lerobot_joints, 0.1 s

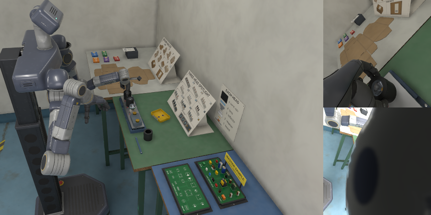R joints 98 64 -31 141 126 -108 0, 211 -231 367, 0 0 -100, 68 73 1, 96, tips 15 -12 123, 21 106 124, 4 106 125, -13 107 122, -28 104 102. L joints 41 27 -48 86 -17 -97 77, 492 361 90, 1 0 -100, -25 -97 0, 52, tips 15 -12 124, 23 -79 125, 6 -79 125, -10 -40 66, -21 -39 59. Torso joints 659. Base. Camera 163 -1233 1106, 29 77 -57, 95 -31 7
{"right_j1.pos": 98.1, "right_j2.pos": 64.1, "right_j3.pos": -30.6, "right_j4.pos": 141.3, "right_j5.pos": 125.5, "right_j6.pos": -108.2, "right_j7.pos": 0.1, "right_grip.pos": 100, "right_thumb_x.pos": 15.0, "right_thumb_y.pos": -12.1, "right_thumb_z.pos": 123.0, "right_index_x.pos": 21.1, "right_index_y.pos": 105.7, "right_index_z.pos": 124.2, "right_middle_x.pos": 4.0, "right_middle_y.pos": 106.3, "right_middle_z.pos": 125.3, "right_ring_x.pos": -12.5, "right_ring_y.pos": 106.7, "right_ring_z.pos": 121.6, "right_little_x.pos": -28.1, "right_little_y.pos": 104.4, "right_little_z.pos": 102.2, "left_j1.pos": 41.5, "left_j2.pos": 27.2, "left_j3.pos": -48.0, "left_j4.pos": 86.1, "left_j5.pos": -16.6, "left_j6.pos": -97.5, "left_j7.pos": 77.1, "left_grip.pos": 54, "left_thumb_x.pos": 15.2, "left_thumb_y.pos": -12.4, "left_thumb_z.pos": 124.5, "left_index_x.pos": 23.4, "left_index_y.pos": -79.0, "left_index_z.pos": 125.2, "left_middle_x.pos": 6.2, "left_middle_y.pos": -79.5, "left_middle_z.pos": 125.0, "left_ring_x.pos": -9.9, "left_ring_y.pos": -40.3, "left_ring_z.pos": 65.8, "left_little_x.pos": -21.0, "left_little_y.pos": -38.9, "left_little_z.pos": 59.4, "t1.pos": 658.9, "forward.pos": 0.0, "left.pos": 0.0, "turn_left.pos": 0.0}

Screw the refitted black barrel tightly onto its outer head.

{"right_j1.pos": 98.0, "right_j2.pos": 64.2, "right_j3.pos": -30.7, "right_j4.pos": 141.2, "right_j5.pos": 125.4, "right_j6.pos": -108.2, "right_j7.pos": 0.2, "right_grip.pos": 100, "right_thumb_x.pos": 14.9, "right_thumb_y.pos": -12.0, "right_thumb_z.pos": 123.1, "right_index_x.pos": 21.1, "right_index_y.pos": 105.6, "right_index_z.pos": 124.3, "right_middle_x.pos": 3.9, "right_middle_y.pos": 106.3, "right_middle_z.pos": 125.3, "right_ring_x.pos": -12.6, "right_ring_y.pos": 106.7, "right_ring_z.pos": 121.6, "right_little_x.pos": -28.2, "right_little_y.pos": 104.3, "right_little_z.pos": 102.2, "left_j1.pos": 41.4, "left_j2.pos": 27.3, "left_j3.pos": -48.0, "left_j4.pos": 85.9, "left_j5.pos": -16.5, "left_j6.pos": -97.5, "left_j7.pos": 77.0, "left_grip.pos": 35, "left_thumb_x.pos": 17.2, "left_thumb_y.pos": -43.4, "left_thumb_z.pos": 117.5, "left_index_x.pos": 22.4, "left_index_y.pos": -65.0, "left_index_z.pos": 123.2, "left_middle_x.pos": 6.2, "left_middle_y.pos": -65.5, "left_middle_z.pos": 121.0, "left_ring_x.pos": -9.9, "left_ring_y.pos": -40.2, "left_ring_z.pos": 63.0, "left_little_x.pos": -20.9, "left_little_y.pos": -38.9, "left_little_z.pos": 56.6, "t1.pos": 658.9, "forward.pos": 0.1, "left.pos": 0.1, "turn_left.pos": 0.0}
